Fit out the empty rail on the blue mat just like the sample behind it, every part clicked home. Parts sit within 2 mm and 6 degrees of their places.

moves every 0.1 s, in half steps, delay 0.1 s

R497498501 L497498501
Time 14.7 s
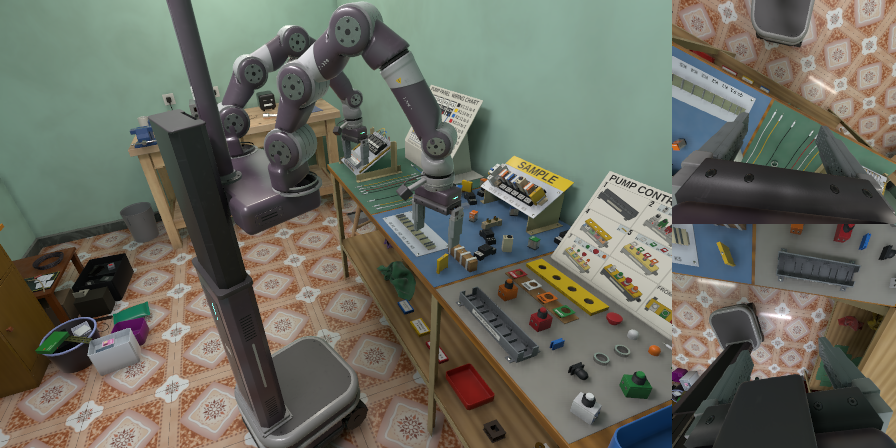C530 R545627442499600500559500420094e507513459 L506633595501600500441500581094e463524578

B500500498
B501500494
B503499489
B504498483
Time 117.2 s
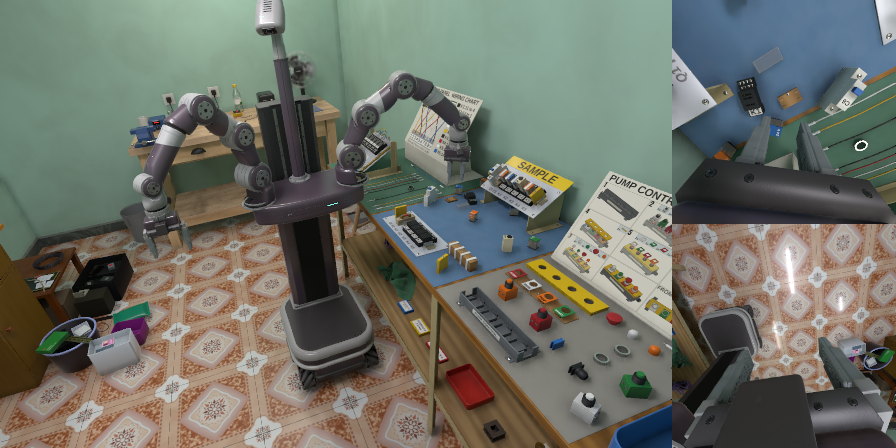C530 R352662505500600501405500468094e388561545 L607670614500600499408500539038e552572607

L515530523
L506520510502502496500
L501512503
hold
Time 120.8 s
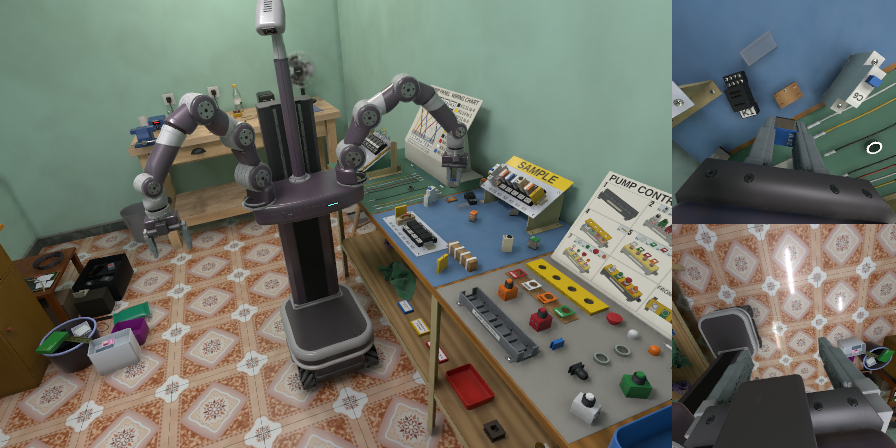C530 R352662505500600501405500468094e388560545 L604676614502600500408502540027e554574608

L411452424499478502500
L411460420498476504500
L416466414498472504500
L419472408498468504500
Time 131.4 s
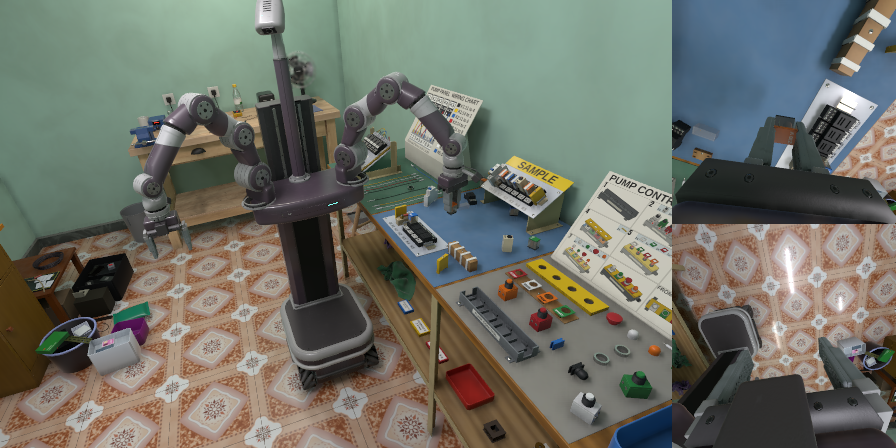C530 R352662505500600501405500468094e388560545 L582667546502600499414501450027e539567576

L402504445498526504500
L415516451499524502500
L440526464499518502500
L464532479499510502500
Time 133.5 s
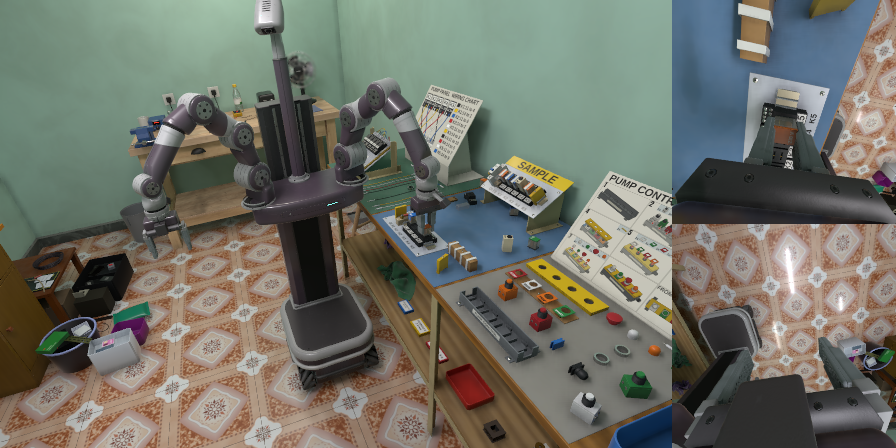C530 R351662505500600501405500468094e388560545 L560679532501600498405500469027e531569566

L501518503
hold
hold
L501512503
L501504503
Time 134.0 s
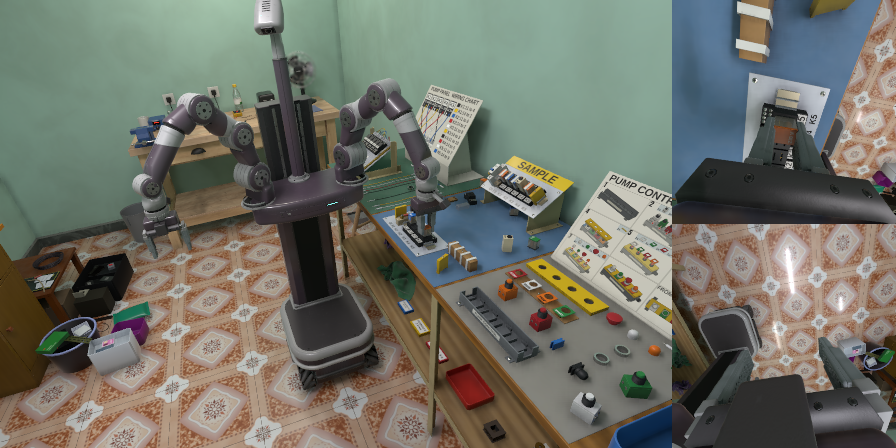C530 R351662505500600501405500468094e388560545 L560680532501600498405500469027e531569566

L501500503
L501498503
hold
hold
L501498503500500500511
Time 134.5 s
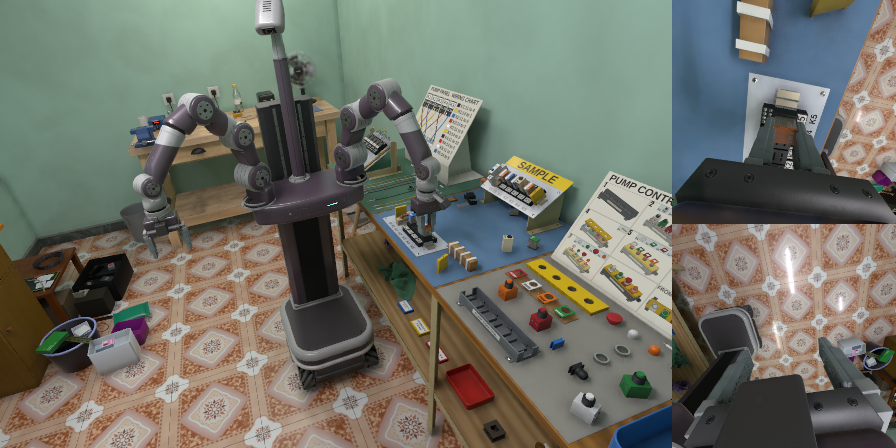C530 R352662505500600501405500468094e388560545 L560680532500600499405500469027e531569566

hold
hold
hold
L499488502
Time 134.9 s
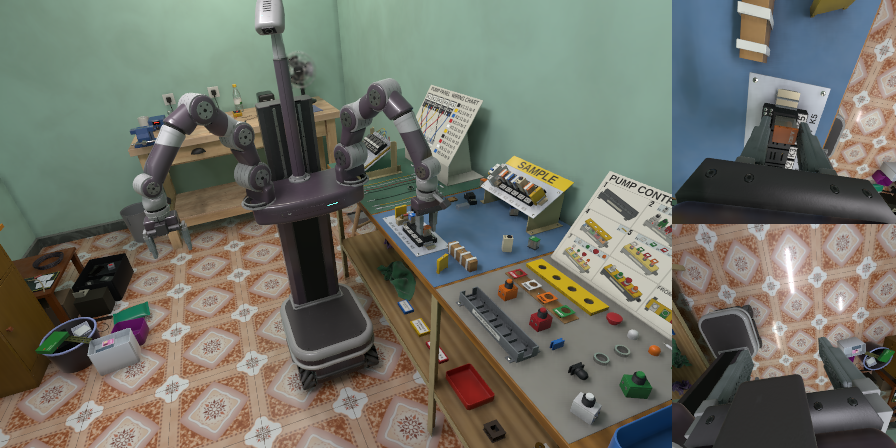C530 R352662505500600501405500468094e388560545 L560680532500600499405500469038e531569566

L499470502
L503454499
L505442496
L516442481
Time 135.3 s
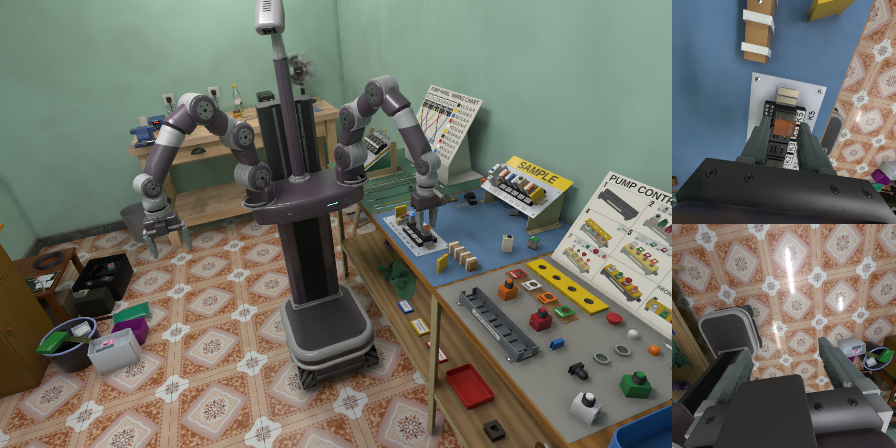C530 R352662505500600501405500468094e388560545 L560674532500600499405500469038e529566568

L532452460500500500500
L551470436498500499509
L566488417
L572508409499502497500
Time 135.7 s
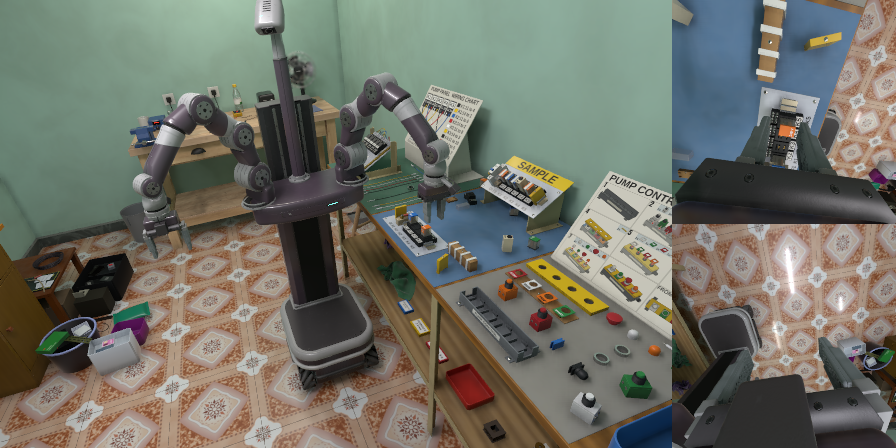C530 R352662505500600501405500468094e388560545 L568663522501600498405500469047e532568564

L571526411497502496500
L559542425496500495500
L545552444
L530550464
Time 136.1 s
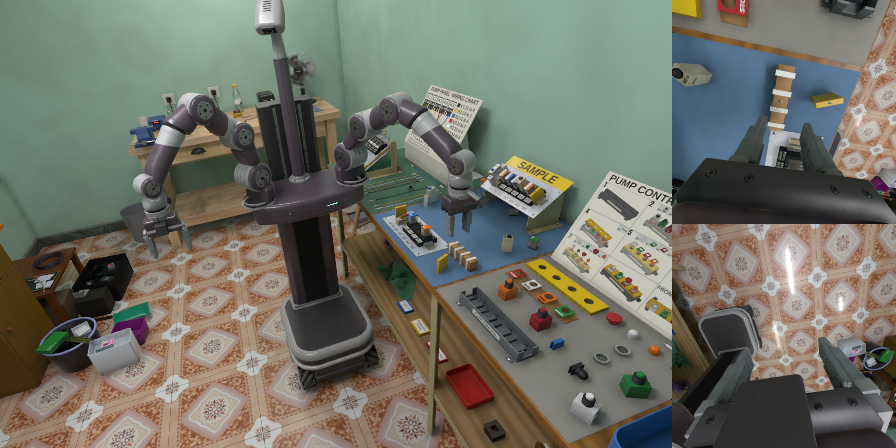C530 R352662504500600501405500468094e388560545 L581668505502600498405501470047e540580554

L514540482
L505526494
L502514501
L501508503
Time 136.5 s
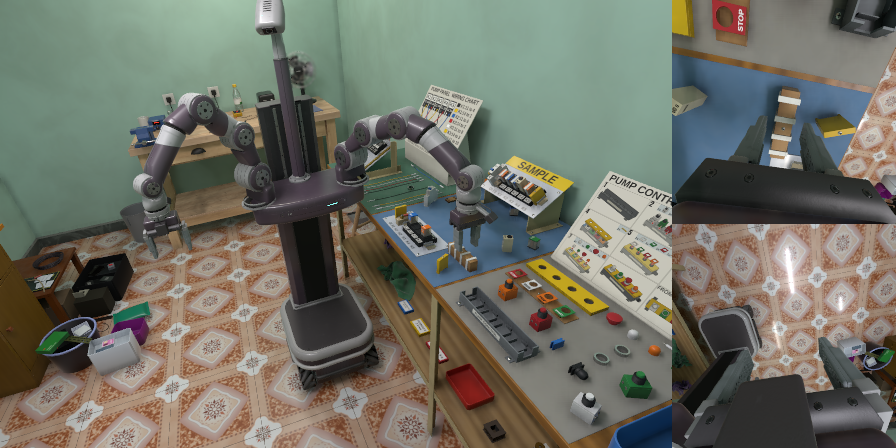C530 R352662505500600501405500468094e388560545 L585677500503600497405502470047e544588549

L499502502
hold
hold
hold
L498514499501498503500
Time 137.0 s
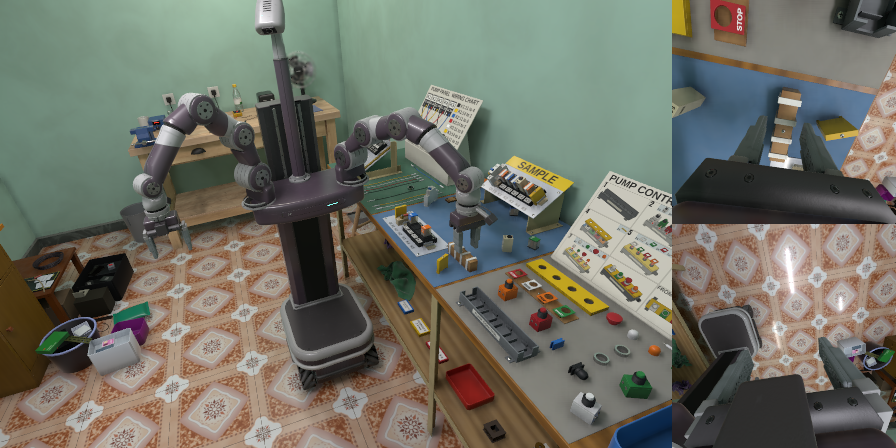C530 R352662505500600501405500468094e388560545 L585678500503600497405502470047e544589549

L498528499503498504500
L497534501503498504500
L499532502
L499524502
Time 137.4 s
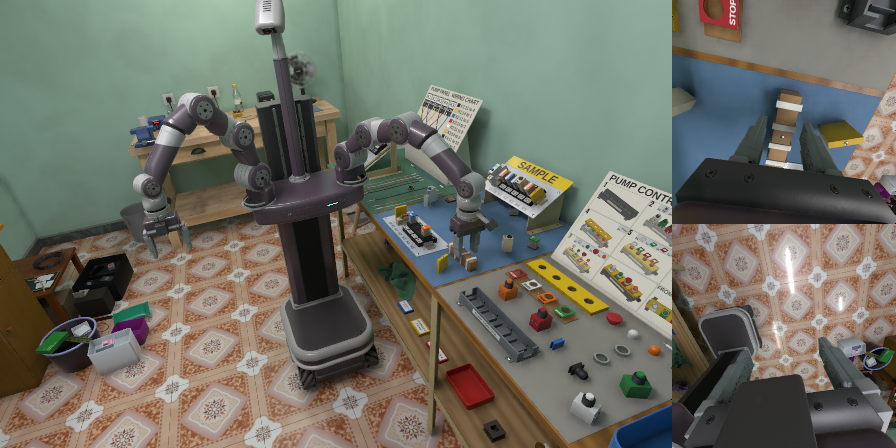C530 R352662505500600501405500468094e388560545 L584684500501600498405500468047e546594547

L499516502500500500500
L499510502
L499506502
hold
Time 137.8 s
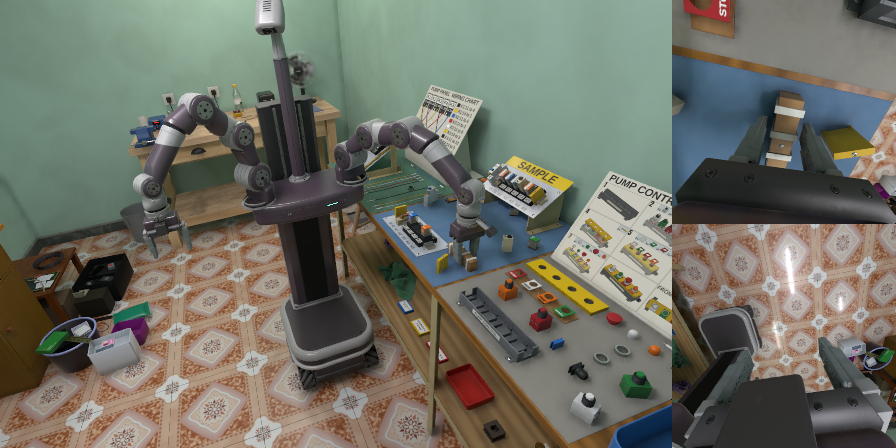C530 R352662505500600501405500468094e388560545 L584687500500600499405500468047e546595546

hold
L501498503500500500460
L501498503500500500460
L499498502500500500468
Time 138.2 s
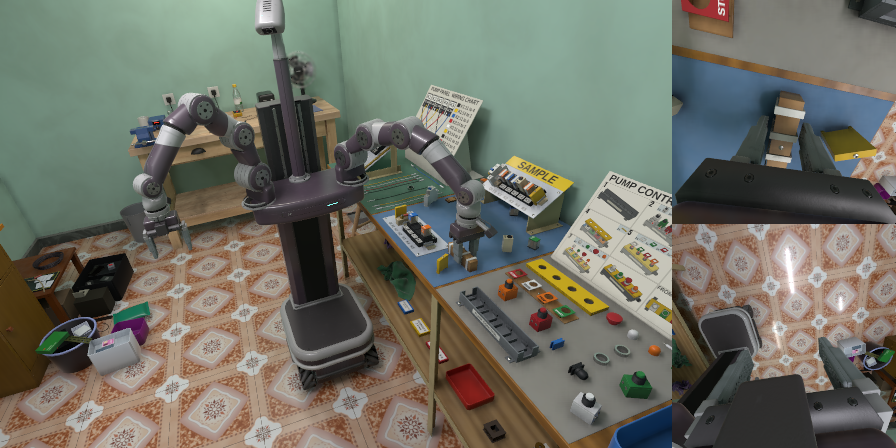C530 R352662505500600501405500468094e388560545 L584688500501600499405500468032e546595546

L499498502
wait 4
L499482502
L500460500498500499500
L502436501496500495500
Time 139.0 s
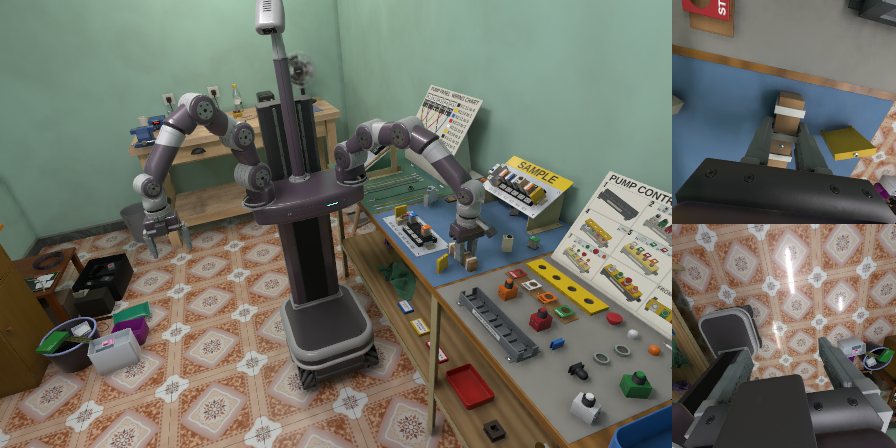C530 R352662505500600501405500468094e388560545 L584686500501600499405500468032e546595547

L501418503492500494500
L493412514490500493500
L482414531494500495500
L468422558500500500500
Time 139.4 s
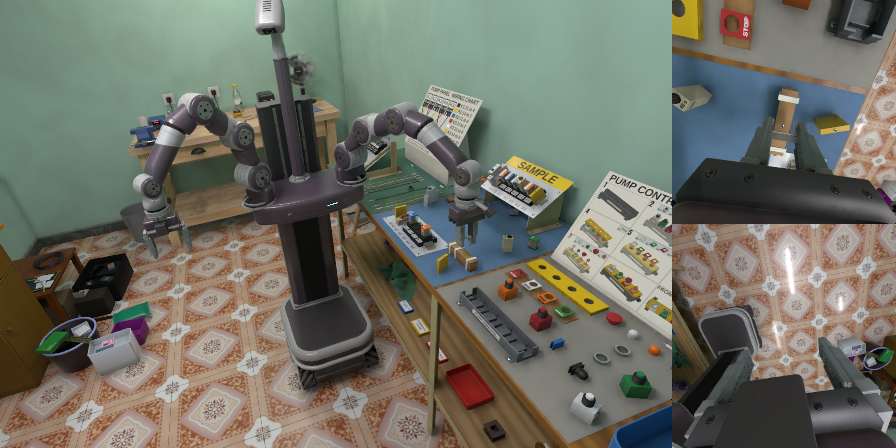C530 R352662505500600501405500468094e388560545 L584671501505600493405503468032e541583552

L456434581506500505500
L447450594511500510500
L441462600512502511500
L439476604
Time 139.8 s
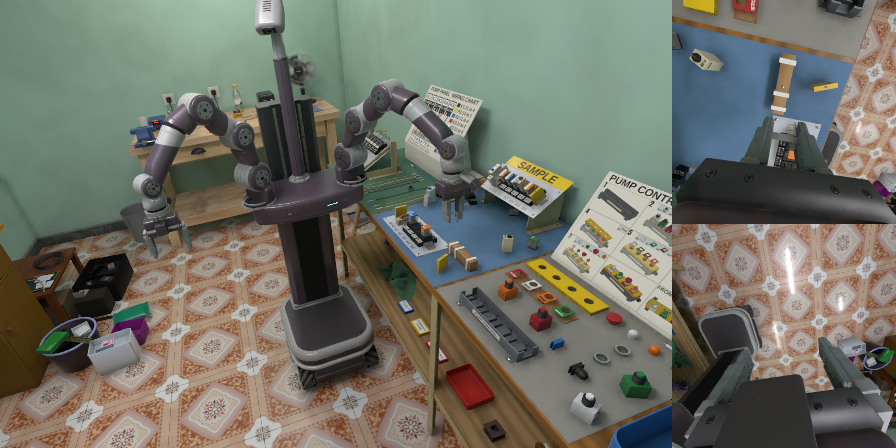C530 R352662505500600501405500468094e388560545 L574656518503600496405501468032e531565568

L440486606
L440500606
L441512605504500502500
L447526594
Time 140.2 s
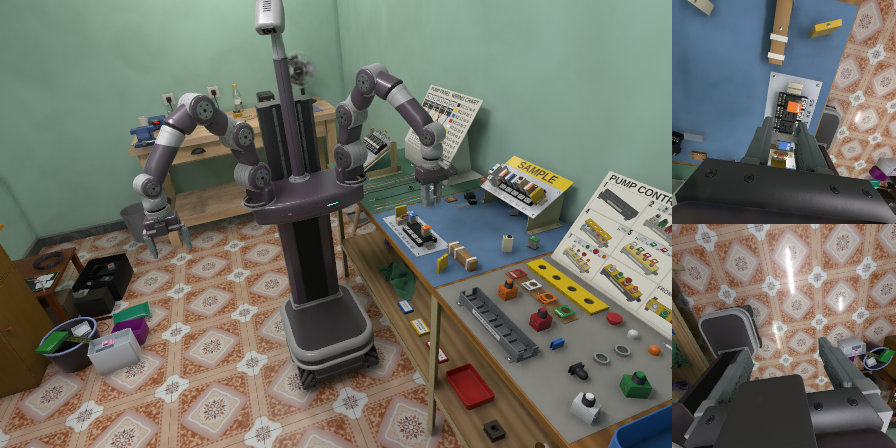C530 R352662505500600501405500468094e388560545 L563654538501600497405500469032e522558579

L456538576
L471546552
L485544528
L494534512
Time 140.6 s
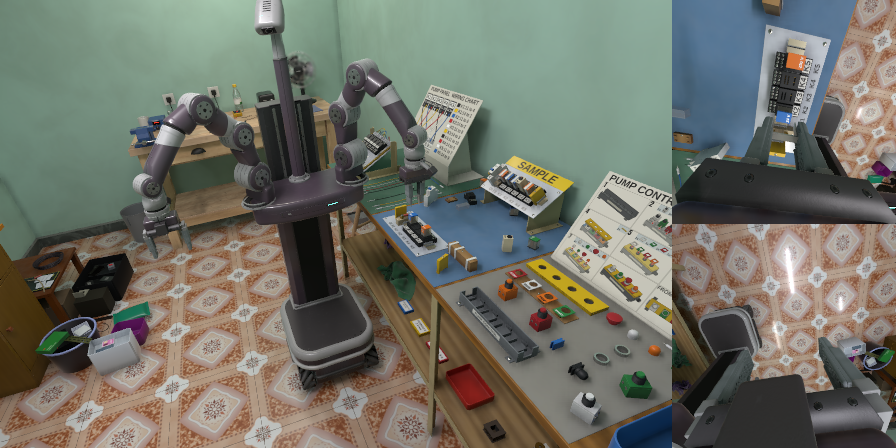C530 R352662505500600501405500468094e388560545 L553661554501600498405500469032e516556587

L500522504
L501512503
L500506500
L500504500
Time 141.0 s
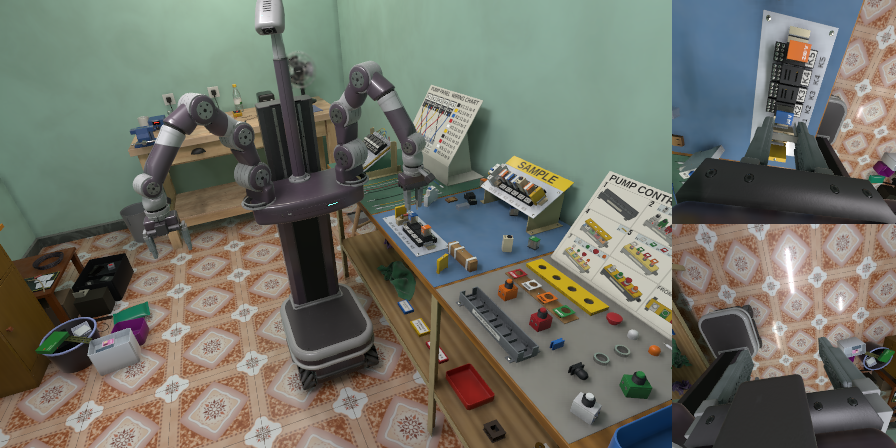C530 R352662505500600501405500468094e388560545 L553667555501600499405500469032e519557585

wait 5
L502500501
hold
hold
hold
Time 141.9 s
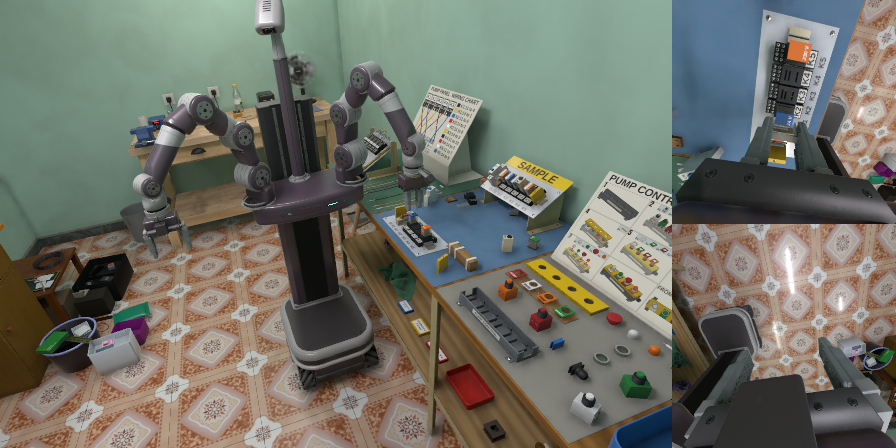C530 R352662505500600501405500468094e388560545 L553668555501600499405500469032e519558585

L499502502
L499506502
L501510503
L501514503
L499516502
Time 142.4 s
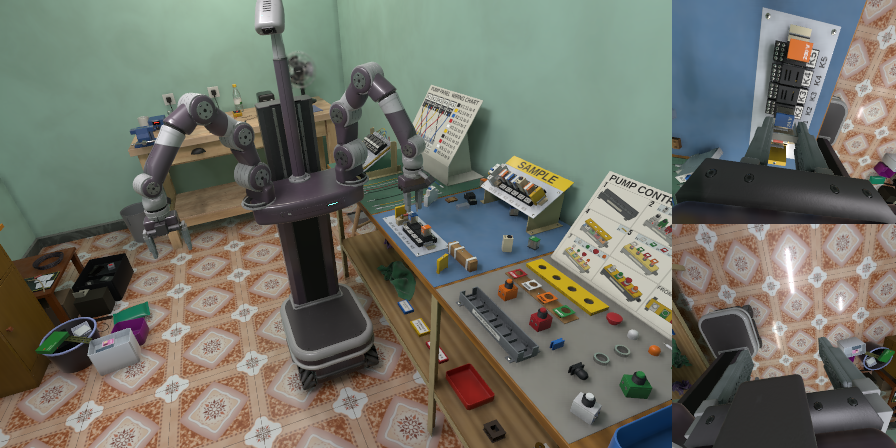C530 R352662505500600501405500468094e388560545 L553670555501600499405500469032e520558584

L500518500
L502520501
L502522501
Re500502500 L499522502e517506484
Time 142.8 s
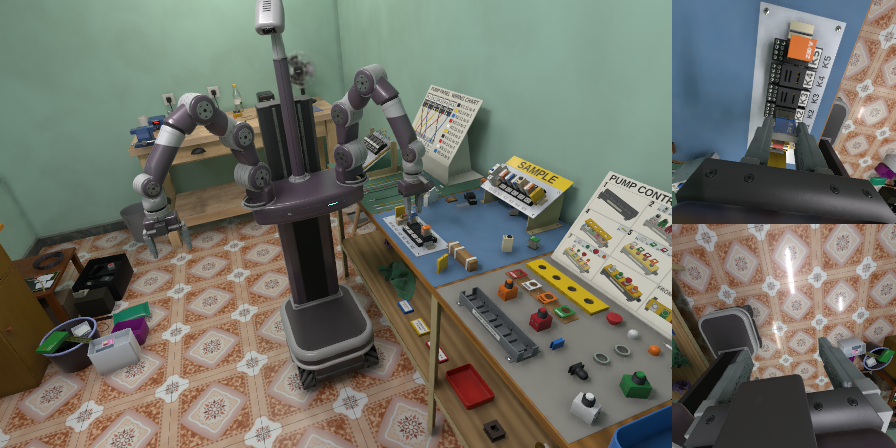C530 R352662505500600501405500468094e388560545 L553675555501600499405500469032e523561582

L500520500
L501520503
L501520503
L499520502
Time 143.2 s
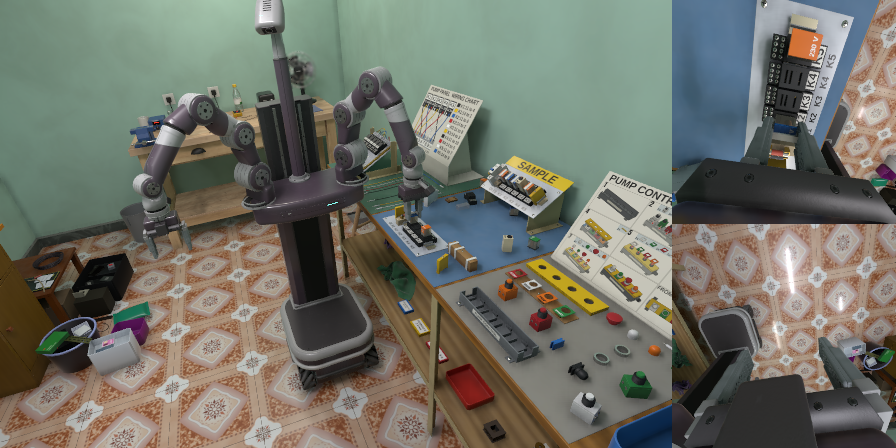C530 R352662505500600501405500468094e388560545 L553679555501600499405500469032e526562579

L502520501
L501520503
hold
hold
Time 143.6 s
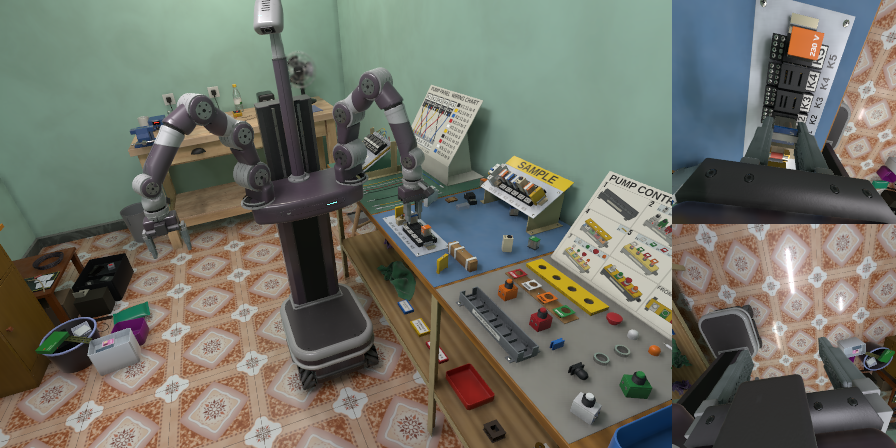C530 R351662505500600501405501468094e388560545 L553680555501600498405501469032e527563578

L501512503
L501506503
L501502503
L501498503
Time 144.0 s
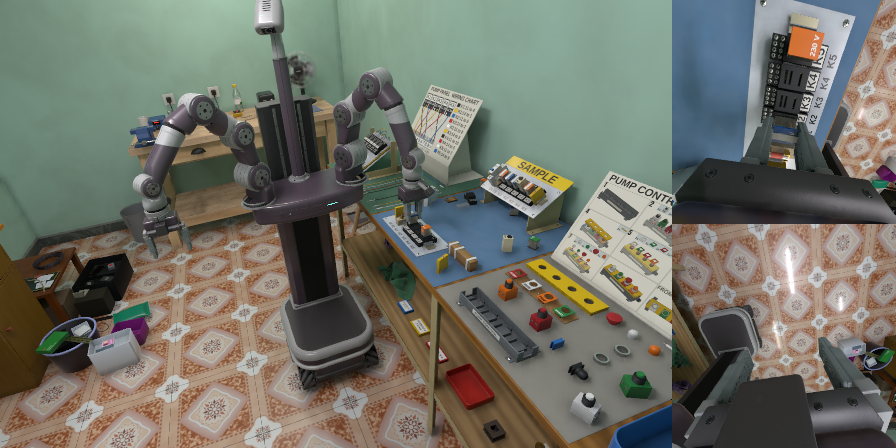C530 R352662505500600501405500468094e388560545 L553680555501600499405500469032e526562579

hold
hold
L501498503502500501511
hold
L500498500500500500500
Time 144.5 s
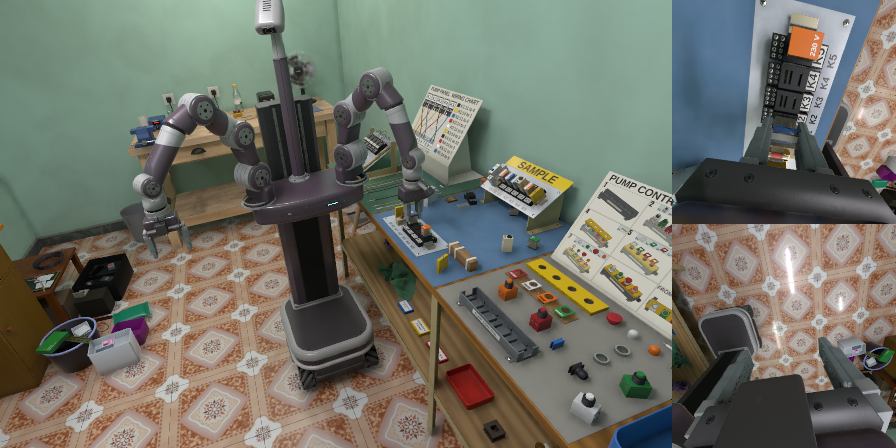C530 R352662505500600501405500468094e388560545 L553679555501600499405500469043e526562579

hold
L499496502
L501482503
L501464503
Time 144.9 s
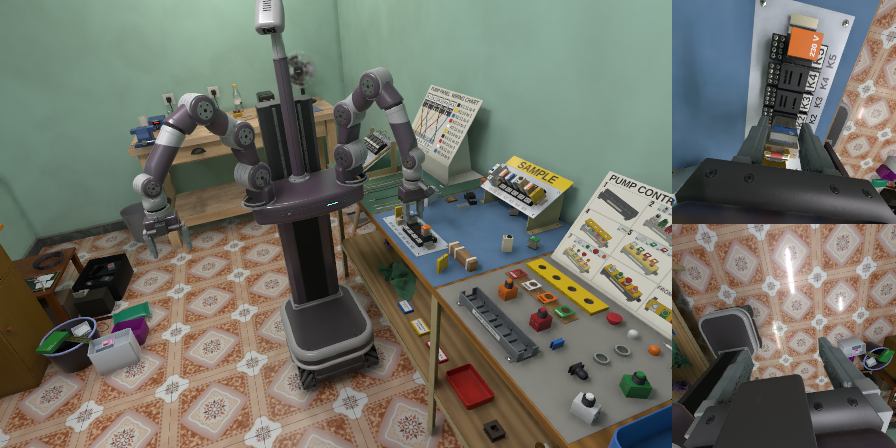C530 R352662505500600501405500468094e388560545 L553679555501600499405500469043e526562579

L504446505500502500500
L512436508500508500500
L532440521500524500500
L553450537502542501540
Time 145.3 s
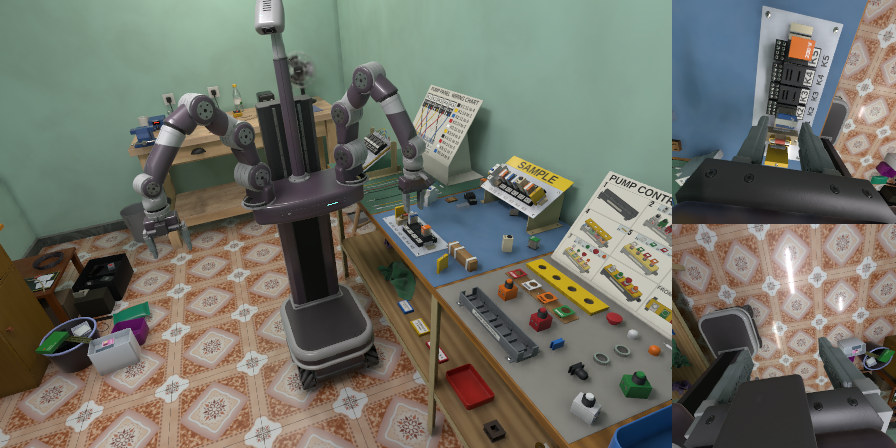C530 R352662505500600501405500468094e388560545 L554669556501600499404501471043e520557585

L571464550502556501540
L582476558500564500531
L589486564500568500500
L590492565501570498500
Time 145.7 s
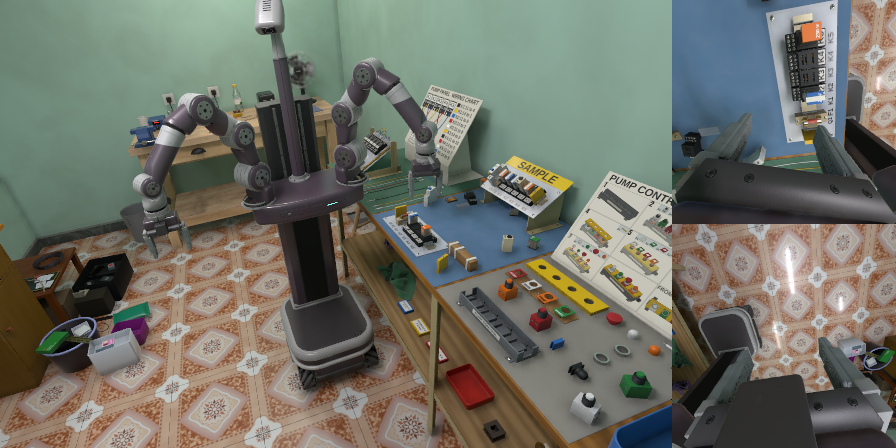C530 R352662505500600501405500468094e388560545 L567660565500600498400501509086e523556590

L590500565501570498500
L590506565501572498500
L589512564501570498500
L589518564501570498500
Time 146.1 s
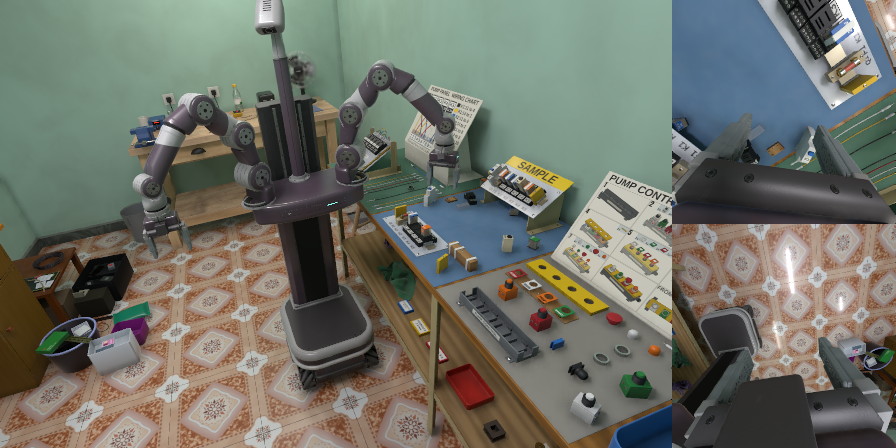C530 R352662505500600501405500468094e388560545 L586660579500600498418501558086e534560593

L589524564502570496500
L586532565502568496500
L581542560499566497500
L575552555499560497500
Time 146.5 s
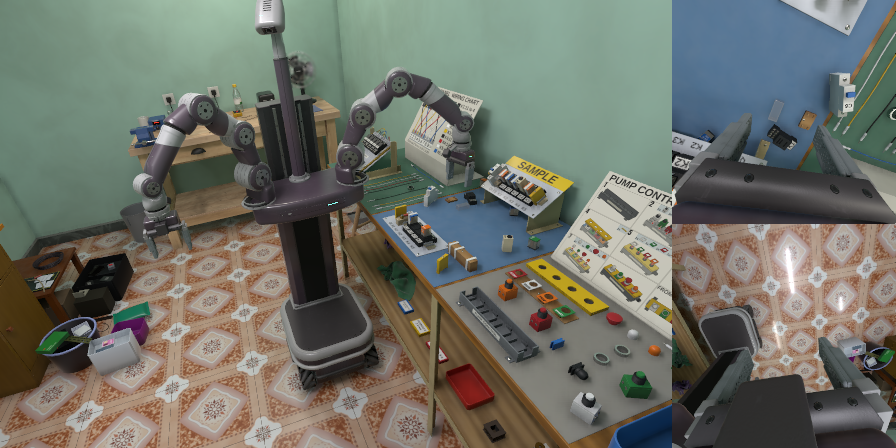C530 R352662505500600501405500468094e388560545 L605664592500600498457501590086e549568597

L560558545502548496500
L542558533502534496500
L524546519501520498500
L512534508
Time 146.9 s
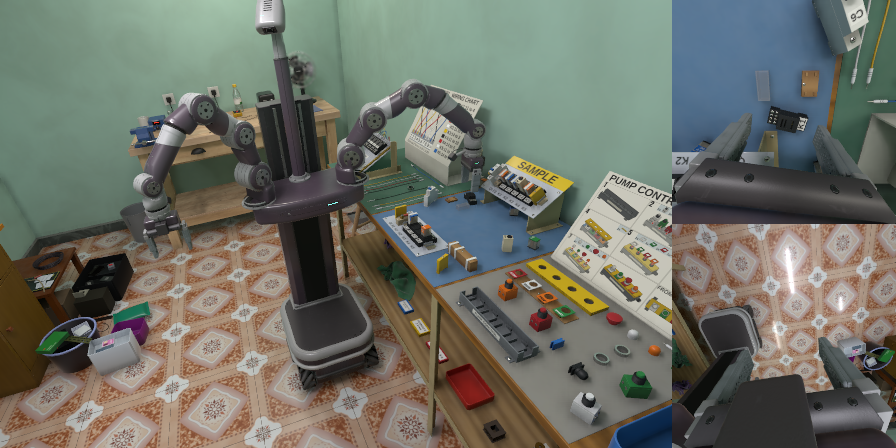C530 R352662505500600501405500468094e388560545 L618676601499600498492502600086e561580602

L503520504501502498500
L499510502
hold
hold
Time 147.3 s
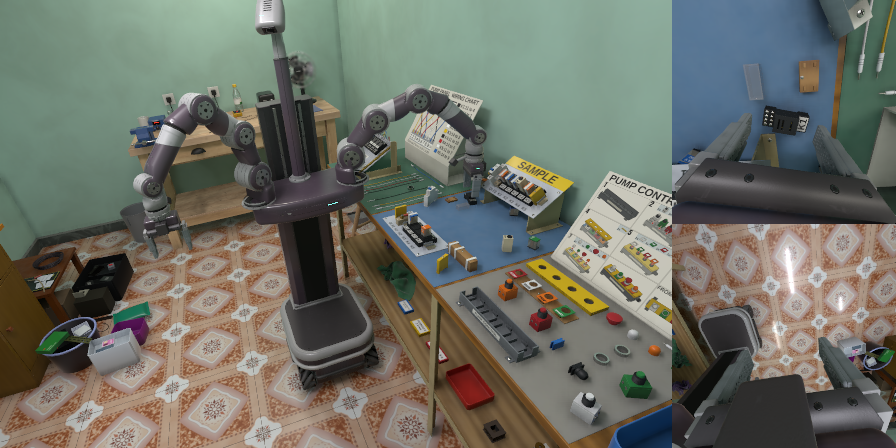C530 R352662505500600501405500468094e388560545 L620681603500600499495501600086e564583602

hold
hold
hold
L498498499
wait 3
L501514503
L502530505501502498500
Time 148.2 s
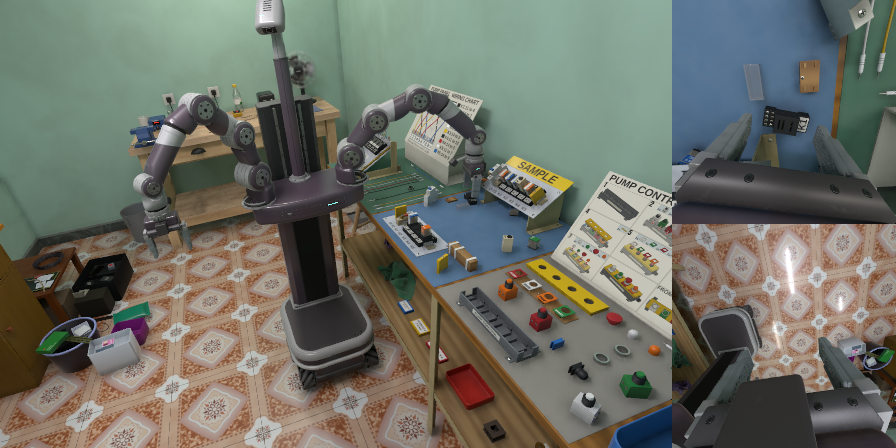C530 R352662505500600501405500468094e388560545 L620681602500600499495501600086e564583602

L503534504
L501532503
L499524502
L497516501
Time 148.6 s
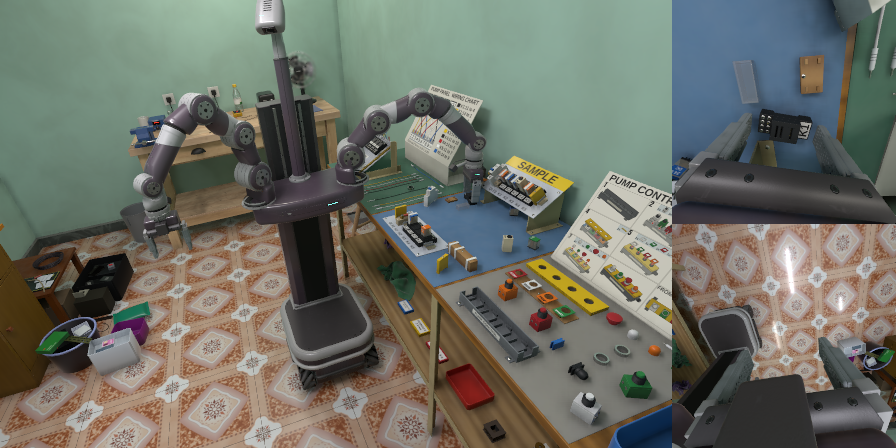C530 R352662505500600501405500468094e388560545 L620688603500600499496501600086e566587602

L498508499
L498504499
hold
hold
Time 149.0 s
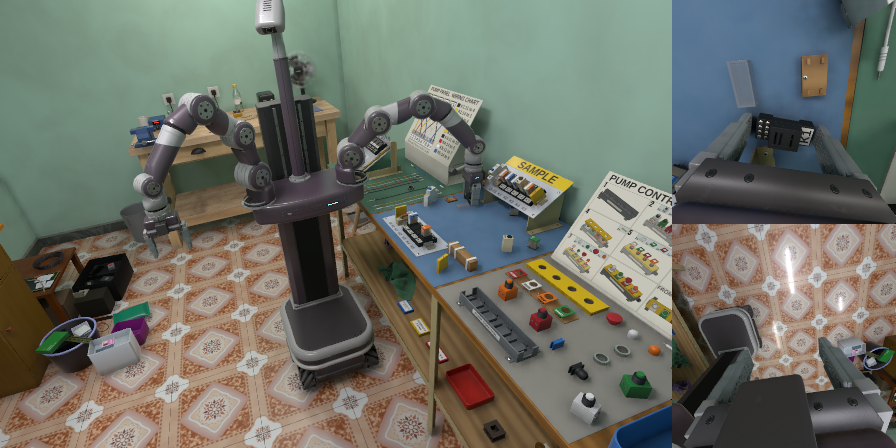C530 R352662505500600501405500468094e388560545 L620691603501600499496501600086e567589602

L500498500500500500460
L500498500500500500460
L499500502500500500460
L499498502500500500490
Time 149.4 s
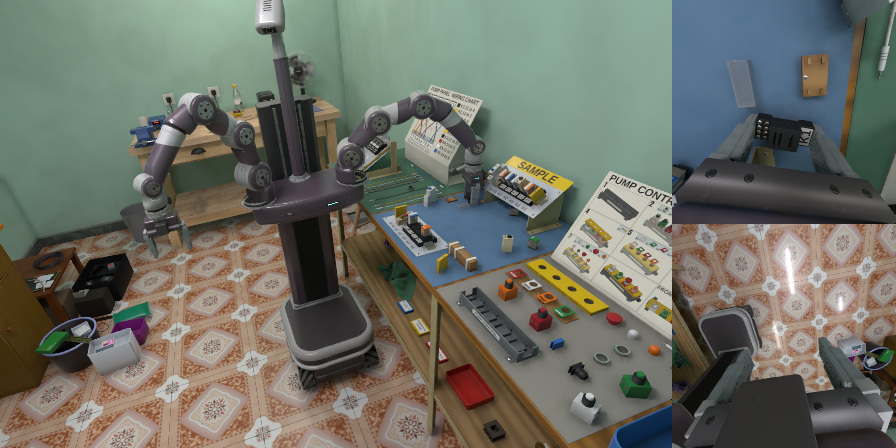C530 R352662505500600501405500468094e388560545 L620691603500600499496501600071e567589602

L497498501500500500490
L498500499500500500490
hold
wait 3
L498480499498498499500
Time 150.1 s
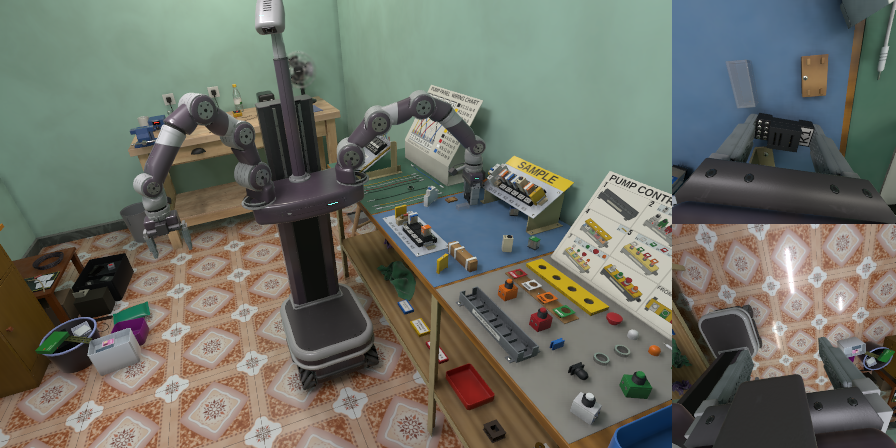C530 R352662505500600501405500468094e388560545 L620691603500600499496501600071e567589602

L495458497500496500500
L480434490500486500500
L465420480500472500500
L442418468499458502500
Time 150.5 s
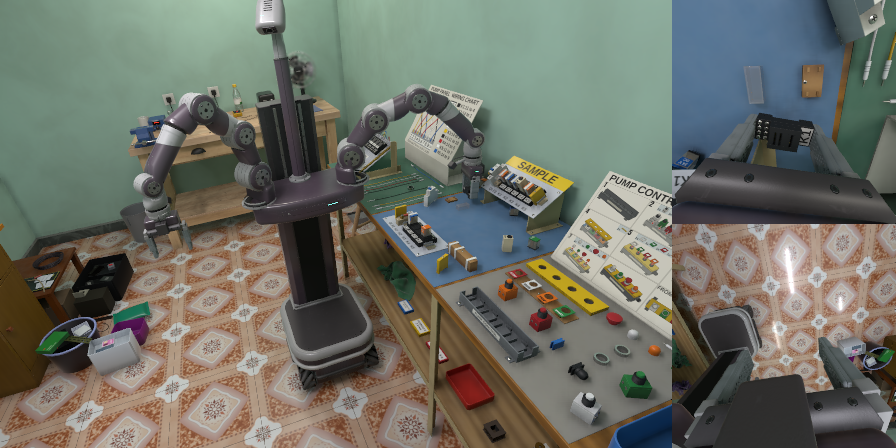C530 R352662505500600501405500468094e388560545 L618681601501600499488501599071e564583602

L424424456499444502500
L413438450501436503500
L408452448500432504500
L404466446498428504500
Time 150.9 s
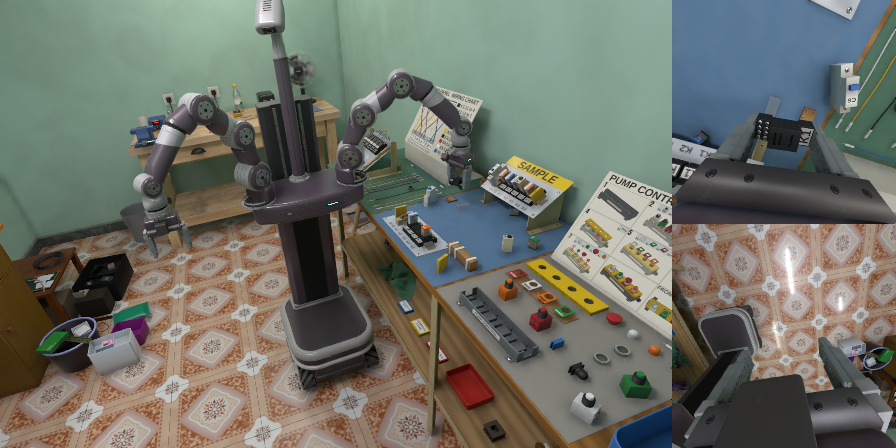C530 R352662505500600501405500468094e388560545 L601666592502600500449501586071e549568598

L402476445499426502500
L401484444499426502500
L402492442498426504500
L401502444498426504500
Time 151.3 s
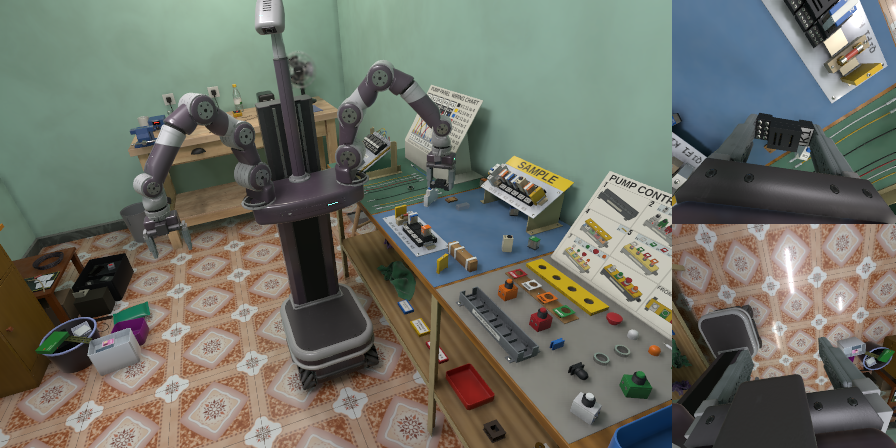C530 R352662505500600501405500468094e388560545 L581662580502600500412502547071e532559594

L404510446499428502500
L406524447499428502500
L410540449498432504500
L425558457498444504500
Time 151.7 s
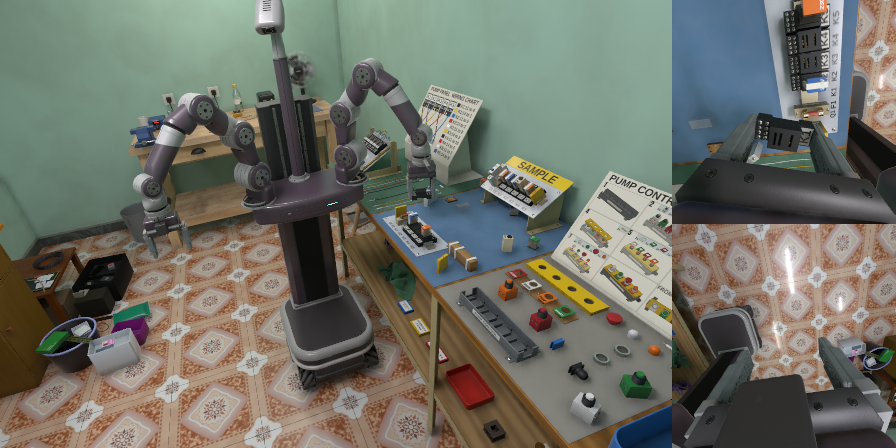C530 R352662505500600501405500468094e388560545 L560666568501600500400501495071e521556591

L446566470497460501500
L470566484497478501500
L488558494497490501500
L498542499
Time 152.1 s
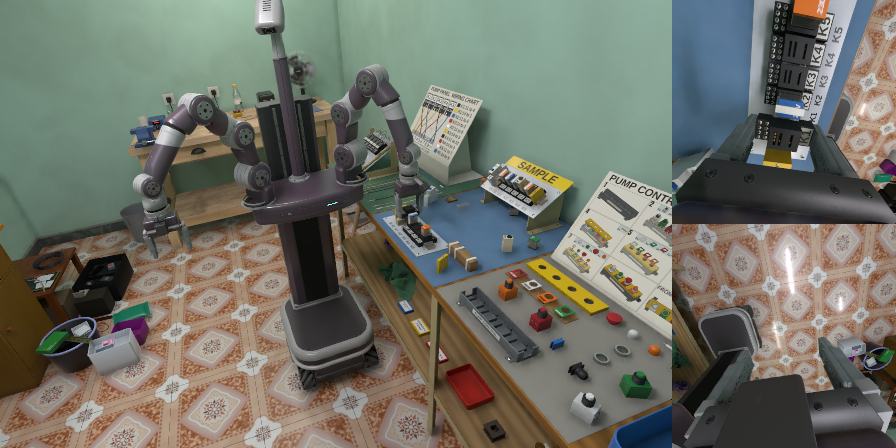C530 R352662505500600501405500468094e388560545 L550680563500600499404500471071e524560584

L500528500
L499516502
L500508500
L501504503
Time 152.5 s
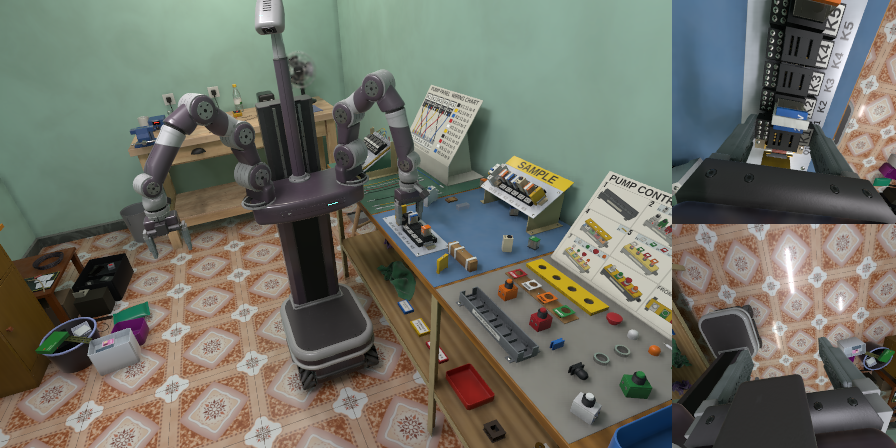C530 R352662505500600501405500468094e388560545 L550685563500600499405500470071e528564580

L501502503
hold
L500500500
hold
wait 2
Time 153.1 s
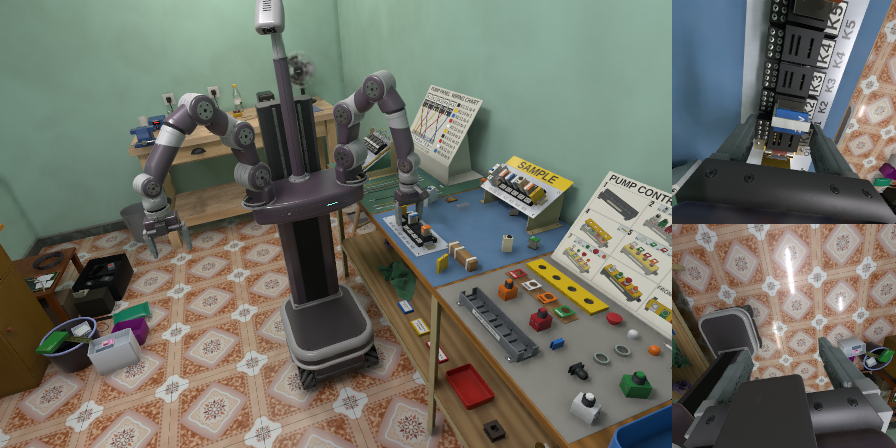C530 R352662505500600501405500468094e388560545 L550686563500600499405500470071e529565580

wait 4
L504502502
L503506504
L501510503
L500510500
L500510500
